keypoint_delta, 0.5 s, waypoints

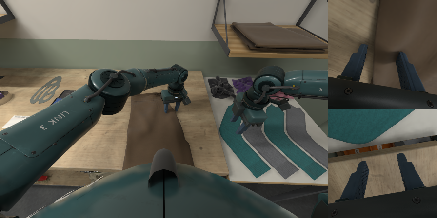R 277 423 288, 1 100 0, 2 0 -100, 46. L 37 511 443, -9 100 -3, -95 -10 -30, 46. Base. Head 0 49. Camera 1185, 0 75 66, 100 0 0

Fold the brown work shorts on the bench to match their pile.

R500500500 L501508500499500500499500500 B500500500 E501500
